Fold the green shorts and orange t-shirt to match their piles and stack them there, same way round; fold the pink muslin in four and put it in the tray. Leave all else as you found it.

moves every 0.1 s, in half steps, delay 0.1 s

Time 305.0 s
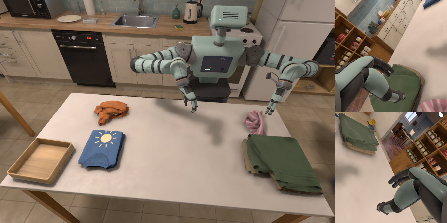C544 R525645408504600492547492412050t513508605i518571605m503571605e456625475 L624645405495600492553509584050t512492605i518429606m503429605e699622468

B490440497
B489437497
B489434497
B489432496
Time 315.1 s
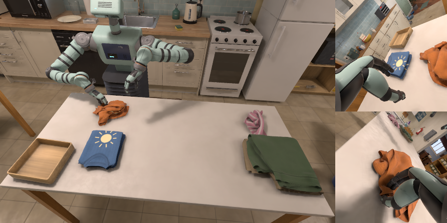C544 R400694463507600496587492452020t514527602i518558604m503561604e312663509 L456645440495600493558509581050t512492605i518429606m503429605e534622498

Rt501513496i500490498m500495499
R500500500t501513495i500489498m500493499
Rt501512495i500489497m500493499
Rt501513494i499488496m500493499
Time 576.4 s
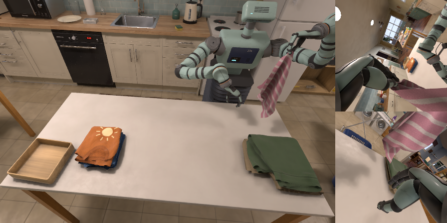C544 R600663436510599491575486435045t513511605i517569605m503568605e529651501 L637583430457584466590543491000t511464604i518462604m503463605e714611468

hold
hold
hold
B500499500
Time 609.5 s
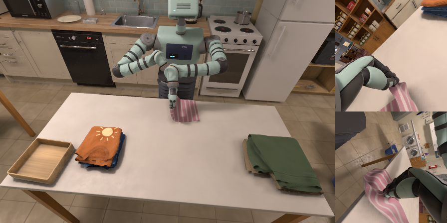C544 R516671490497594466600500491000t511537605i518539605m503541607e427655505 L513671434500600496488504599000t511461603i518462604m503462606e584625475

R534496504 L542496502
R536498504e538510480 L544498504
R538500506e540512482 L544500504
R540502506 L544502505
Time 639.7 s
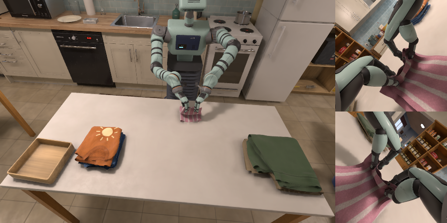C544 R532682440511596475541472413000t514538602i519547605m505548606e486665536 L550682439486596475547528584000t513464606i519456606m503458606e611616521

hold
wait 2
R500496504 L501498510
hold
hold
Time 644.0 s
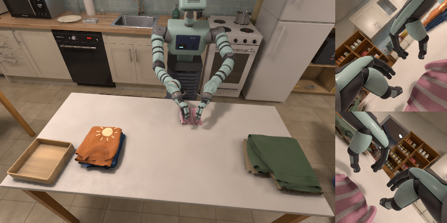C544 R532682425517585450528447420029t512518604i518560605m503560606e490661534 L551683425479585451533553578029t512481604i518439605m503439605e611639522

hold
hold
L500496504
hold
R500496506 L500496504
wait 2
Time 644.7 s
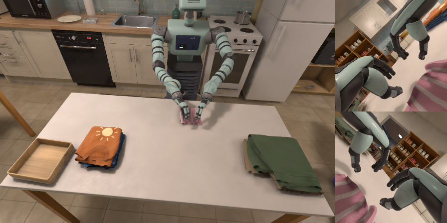C544 R532682425517585450528447420029t512518604i518560605m503560606e490662534 L551683425479585451533553578029t512481604i518439605m503439605e610639522

hold
R503490512502502500500t501495500i500505500m500505500 L509488509500504498500
R505484520506502500500t501492500i500508500m500508500 L519478515502506498500e520466497
R506480530508504502500 L531468522506510498500e532446498
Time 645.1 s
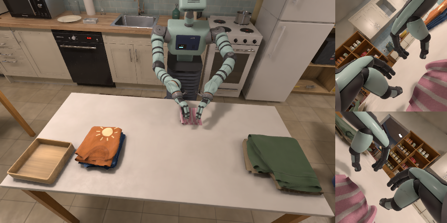C544 R532680427516586451527449419037t513515604i518564605m503564606e490663535 L552680426479585452536552577029t512481604i518439605m503439605e614635522

R508474537510506503500t500495500e498510506 L538460526506514496500e538434500
R509472541512508503500e492502501 L546456533508518495500e538422506
R509474543514510505500e490498499 L550458537510518495500e531410510
R509478543514508505500e492496498 L550460541510518495500
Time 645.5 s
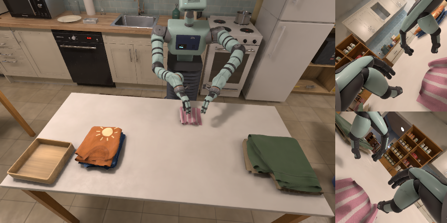C544 R534675435511590458523456413045t513510604i518568605m503568606e488665536 L561672432476588459546547575029t512481604i518439605m503439605e624619523

R510484541514508505500e494494496 L549464543510518495500
R510490539514510503500e496492496 L547466545510518495500
R510494537514510501500e504496498 L545470549510516493500
R510496535514510501500e506496498 L545472551511514491500
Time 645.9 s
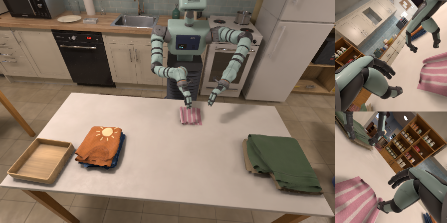C544 R536674443507594467518466408045t513510604i518568605m503568606e487665536 L572665441475591468558540571029t512481604i518439605m503439605e629602528

R512496535512510501500e502492496 L545472553511514491500
R510498535512510501500e506494496 L543474553511516491500
R510498533514510503500e508494497 L541474555509516491500
R510500531514510503500e506488492 L540476559509514491500e522464531
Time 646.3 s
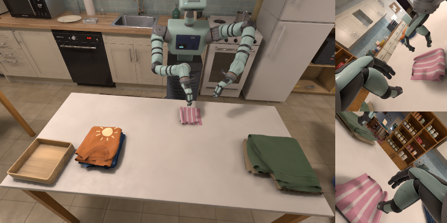C544 R539674451503597475511475404045t513510604i518568605m503568606e488665536 L582660452478595476568532566029t512481604i518439605m503439605e632589535

R510498531512510501500e502486492 L540478561511516491500e528470532
R512500529512510501500e504486492 L540480563511516491500e528474534
R510502527514510501500e512490495 L538482564508516493500e530478534
R508502525512508501500e514492497 L532486562508514493500e528482532
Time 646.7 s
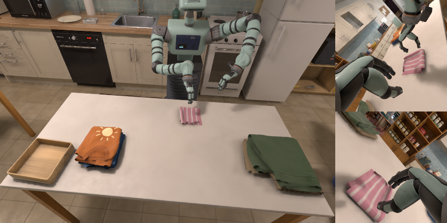C544 R541675457501599484503484401045t513510604i518568605m503568606e489663535 L591657466481597484576524560029t512481604i518439605m503439605e641583544

R509502523510508501500e510492497 L529488556508512493500e526488530
R505502516508506500500e506490494 L521492545506510492500e523496521
R503500510506504500500e504490494 L514494533504508494500e515500513
R500498506504502500500e502492496 L507494518
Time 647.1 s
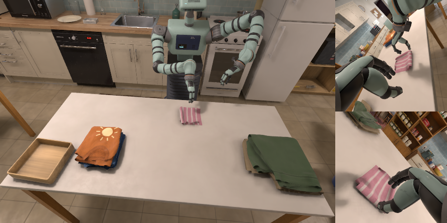C544 R543676460500600490498490400045t513510604i518568605m503568606e490662534 L596655476485598489581518555029t512481604i518439605m503439605e647581551

hold
hold
hold
hold
hold
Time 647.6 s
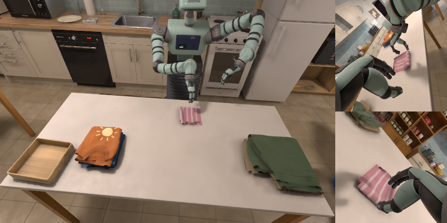C544 R543677461500600491498491400045t513510604i518568605m503568606e490662534 L596655476485598490582518555029t512481604i518439605m503439605e647580551

R498496502 L496496502
R496496500
hold
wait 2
R498512498t500498500i500502500m500502500
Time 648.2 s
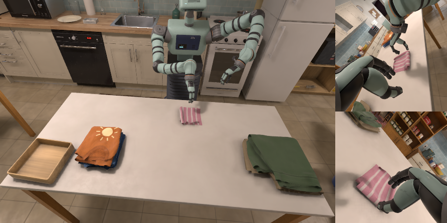C544 R543676460500600491498491400045t513510604i518568605m503568606e490661534 L596655476485598490582518555029t512481604i518439605m503439605e647580551

R498528494502500500500
R498534492504500500500t500497500i500503500m500503500
R499532490
R499532490502500498500t500498500i500502500m500503500
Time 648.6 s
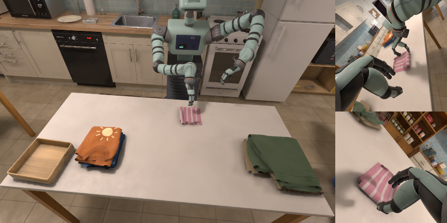C544 R543683458499600493498493400050t513508604i518571605m503571606e491662534 L596655476485598490582518555029t512481604i518439605m503439605e647580551

R500530494502500498500
R500526496i500501500
R498520500500500500500t500499500
R498518502
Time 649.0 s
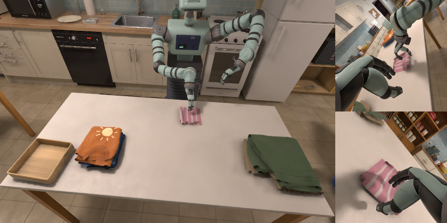C544 R543690456500600495498495400053t513507604i518572605m503573606e492663535 L596655476485598490582518555029t512481604i518439605m503439605e647580551

R498516500
R498512500
R498506502
R498504504
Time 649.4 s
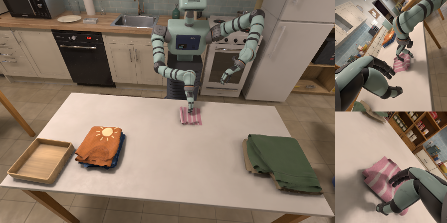C544 R543694456500600495498495400054t513506604i518572605m503573606e492664535 L596655476485598490582518555029t512481604i518439605m503439605e647580551

R498502504
R498500504
hold
hold
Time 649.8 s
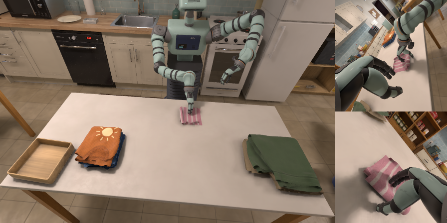C544 R543695456500600495498495400054t513506604i518572605m503573606e492664536 L596655476485598490582518555029t512481604i518439605m503439605e647580551

hold
R498496500t500503500i500498500m500499500
R498496498t500510500i500493500m500496500
R498496498t500504500i500496500m500495500
R498496498t500509499i500494499m500496499
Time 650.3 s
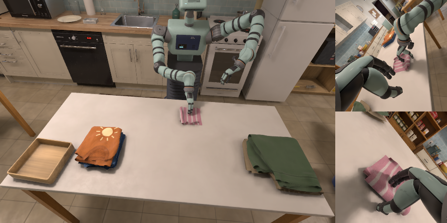C544 R543695455500600495498495400046t513511605i518568605m503571606e492664535 L596655476485598490582518555029t512481604i518439605m503439605e647580551

R498496498t500501500i500498500m500498500
R498496498t500503500i500496500m500495500
R498496498
R498496498t500504500i500496500m500495500
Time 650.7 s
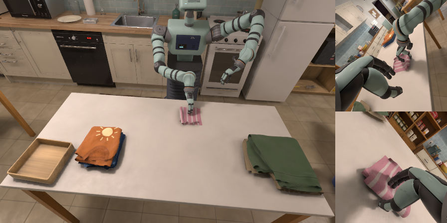C544 R543695454500600495498495400038t513515604i518564605m503566605e493663535 L596655476485598490582518555029t512481604i518439605m503439605e647580551

R498496498t500503500i500498500m500499500
R498496498t501516496i500490498m500495498
R498496498t503528491i499482495m500490497
R498496498t503532487i499479493m501487496
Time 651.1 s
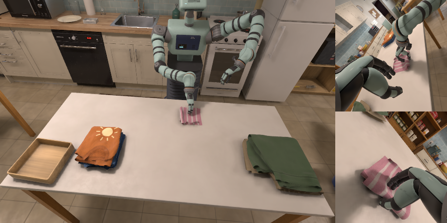C544 R543695453500600495498495400023t513524603i518557604m503561604e493662534 L596655476485598490582518555029t512481604i518439605m503439605e647580551

R498498498i499484494m501489497
R498498498t502515493i500487496m500492499
R498496498t502516492i500486495m500494499
R498496498t502517492i500485495m500494499
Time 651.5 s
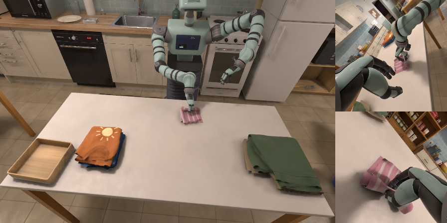C544 R543695452500600495498495400000t514537600i517549603m504551603e494661534 L596655476485598490582518555029t512481604i518439605m503439605e647580551

R496498498t502519491i500483494m500493498
R496498498t503520490i501482493m500492498
R498498498i501481492m500491497
R498498498t503522488i500480491m500491496
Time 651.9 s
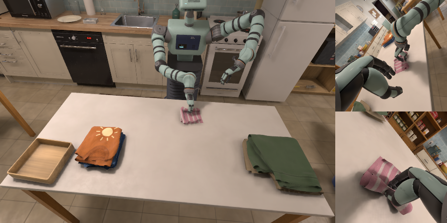C544 R543694451500600495498495400000t514537601i515550604m503549604e495660534 L596655476485598490582518555029t512481604i518439605m503439605e647580551

R498498498i502479491m501491496
R498498498
Rt502523488
Ri498479490m500490496
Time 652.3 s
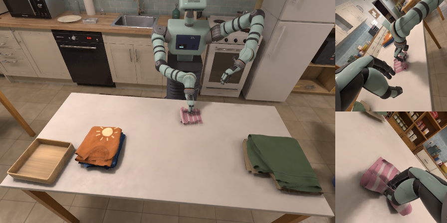C544 R543694450500600495498495400000t515537601i519549605m504549604e495659533 L596655476485598490582518555029t512481604i518439605m503439605e647580551

R498498502t502523487
Rt502524487i498478489
Ri499477489
Rm500490495
R498498502m500489494
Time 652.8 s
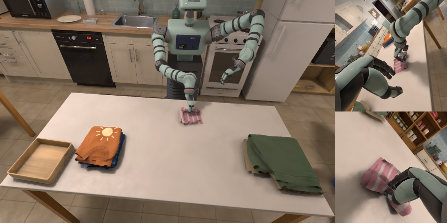C544 R543694450500600495498495400000t515538602i517550605m503548605e495659533 L596655476485598490582518555029t512481604i518439605m503439605e647580551

R498492502498500500500t503524486
R498482502496500500500
R498470500492500500500
R498462498490500501500i499476488
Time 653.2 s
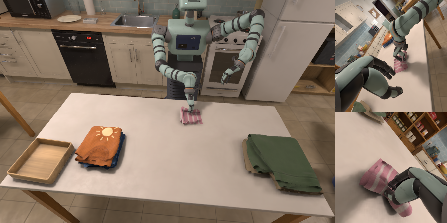C544 R543691449500600492498492400000t515537602i517550605m502547604e494659533 L596655476485598490582518555029t512481604i518439605m503439605e647580551

R498456496490500501500
R498454492488500499500
R497452488488500499500e495476490
R497454484490500499500
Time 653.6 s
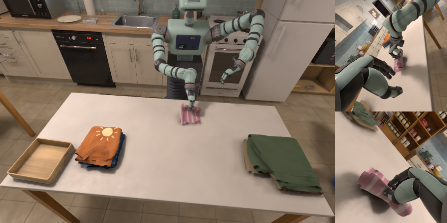C544 R543682447500599483498483401000t515537602i518550606m502547604e493656532 L596655476485598490582518555029t512481604i518439605m503439605e647580551

R497454482490500499500
R497454484490500501500
R497454490490500501500
R496452494490500499500
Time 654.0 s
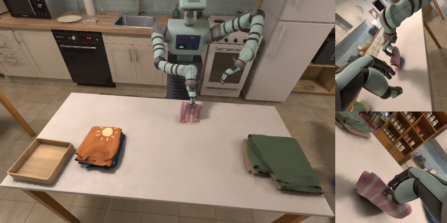C544 R542672443499597476498476403000t515537602i518550606m502547604e493652530 L596655476485598490582518555029t512481604i518439605m503439605e647580551

R496452500490500499500
R496452504492500500500
R496452504492500500500
R494452504492500500500
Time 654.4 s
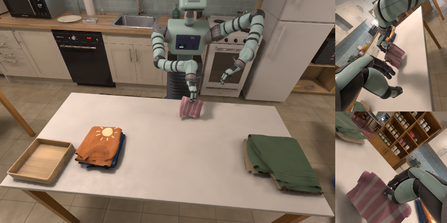C544 R542662442500595470498470405000t515538602i518550606m502547604e492649529 L596655476485598490582518555029t512481604i518439605m503439605e647580551

R492454503494500502500
R494458504494500500500
R496468504496500500500
R496476504
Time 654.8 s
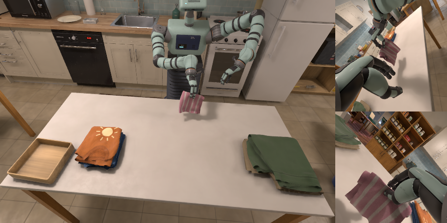C544 R541654442499594466498466406000t515538602i518550606m502547604e491647528 L596655476485598490582518555029t512481604i518439605m503439605e647580551

R498484504498500500500
hold
hold
hold
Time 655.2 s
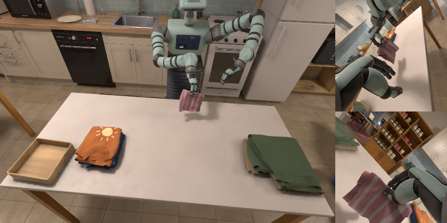C544 R541653442499594466498466406000t515538602i518550606m502547604e491646528 L596655476485598490582518555029t512481604i518439605m503439605e647580551

hold
hold
hold
hold
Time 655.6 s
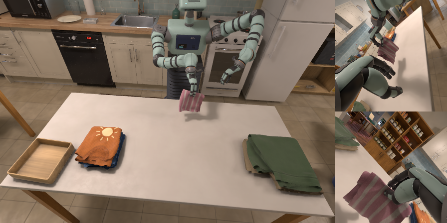C544 R541653442499594466498466406000t515538602i518550606m502547604e491647528 L596655476485598490582518555029t512481604i518439605m503439605e647580551

hold
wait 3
R488494503
R476490503
R464486504e472496498 L498496502
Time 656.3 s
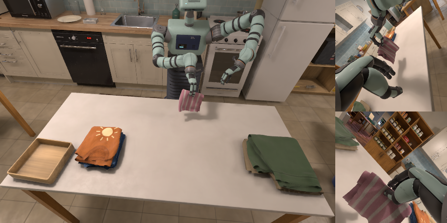C544 R539652442499594466498466406000t515538602i518550606m502547604e490647528 L596655476485598490582518555029t512481604i518439605m503439605e647580551

R454482503498502500500
R446480503
R442478502498502500500
R442478502498502500500
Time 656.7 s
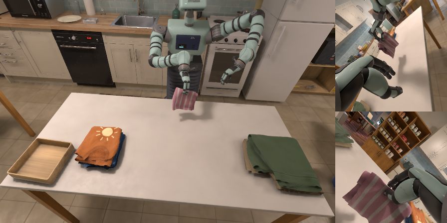C544 R528649442499593464497464407000t515538602i518550606m502547604e481647529 L596655476485598490582518555029t512481604i518439605m503439605e647580551

R440478502498502500500
R440478504
R442478504498502500500
R446480503
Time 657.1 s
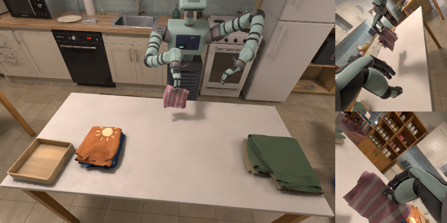C544 R515644442499593463496463407000t515538602i518550606m502547604e473648530 L596655476485598490582518555029t512481604i518439605m503439605e647580551

R452482503498502500500
R462486504
R474488502500502502500
R486492501
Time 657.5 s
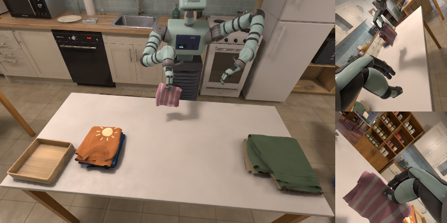C544 R506642442498593463495462407000t515538602i518550606m502547604e468647531 L596655476485598490582518555029t512481604i518439605m503439605e647580551

hold
R498496504
hold
hold
hold
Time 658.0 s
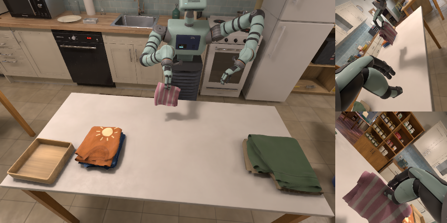C544 R506641442497593463495463407000t515538602i518550606m502547604e468647531 L596655476485598490582518555029t512481604i518439605m503439605e647580551

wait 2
B501499500
B503494500
B507488499
R494500500500500498500 B510482498
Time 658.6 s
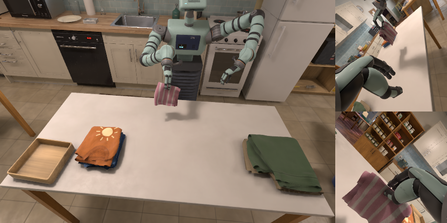C544 R505641442497593463495462407000t515538602i518550606m502547604e465647530 L595655476485598490582518555029t512481604i518439605m503439605e644580549

B514476498
B518470498
B521465497
B523460497
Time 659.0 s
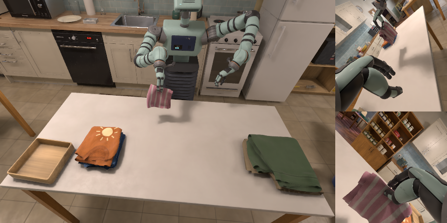C544 R491642435497593463494463407000t515538602i518550606m502547604e452647523 L582655469485598490582518554029t512481604i518439605m503439605e630580541

B526455497
R496496504 B529451496
B531447495
B532444495
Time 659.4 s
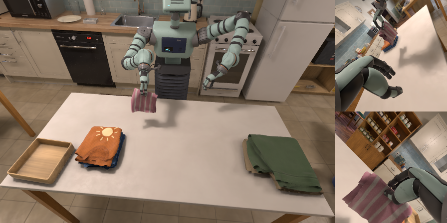C544 R468641425497593463493463408000t515538602i518550606m502547604e429647513 L559655457485598490583518553029t512481604i518439605m503439605e607580529

B534442496
B535440495
B535439495
B535439495
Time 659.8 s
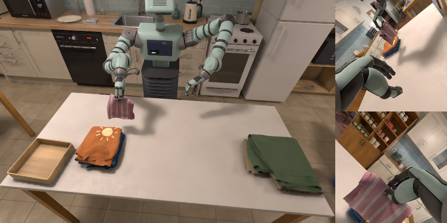C544 R439642412496593463492463408000t515538602i518550606m502547604e401647501 L530655443485598490584518552029t512481604i518439605m503439605e579580514

B536439495
B535440495
B535441495
B533443496
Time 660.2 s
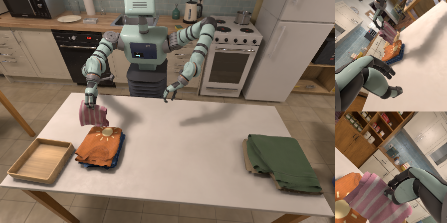C544 R408642399496593463490463408000t515538602i518550606m502547604e371647489 L500655429485598491584518551029t512481604i518439605m503439605e551580499

B532446496
B530449496
B527453496
B525457496
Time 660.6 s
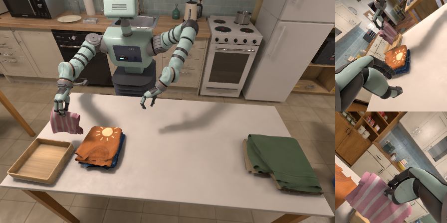C544 R381642388496593463489463408000t515538602i518550606m502547604e347647479 L473655417485598491585518550029t512481604i518439605m503439605e526580487

B523462497
B519467498
B516472498
B513478498
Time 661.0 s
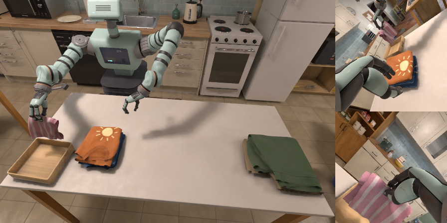C544 R362642381495593463488463408000t515538602i518550606m502547604e330647472 L455655409485598491585517549029t512481604i518439605m503439605e509580479

B509484499
B505491499
hold
hold
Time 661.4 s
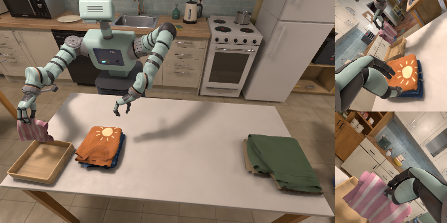C544 R355642378495593463488463408000t515538602i518550606m502547604e325647470 L447655406485598491586517549029t512481604i518439605m503439605e504580477

hold
hold
hold
hold
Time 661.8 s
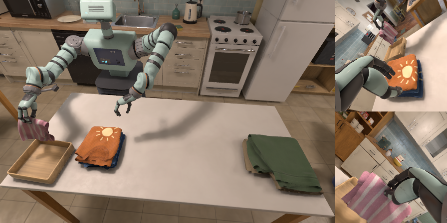C544 R356641379495593463488463408000t515538602i518550606m502547604e325647470 L449655406485598491586518549029t512481604i518439605m503439605e504580477

hold
hold
hold
hold
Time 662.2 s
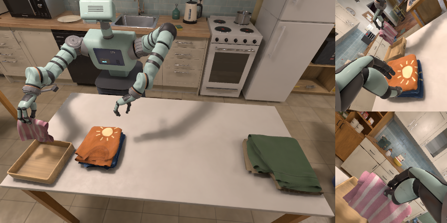C544 R356641379495593463488463408000t515538602i518550606m502547604e325647470 L448655406485598491586518549029t512481604i518439605m503439605e504580477

hold
hold
hold
E500499
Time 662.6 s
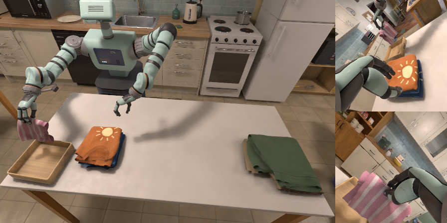C544 R356642379495593463488463408000t515538602i518550606m502547604e325647470 L448655406485598491586518549029t512481604i518439605m503439605e504580477

E489489
E467468
E445448
E438441
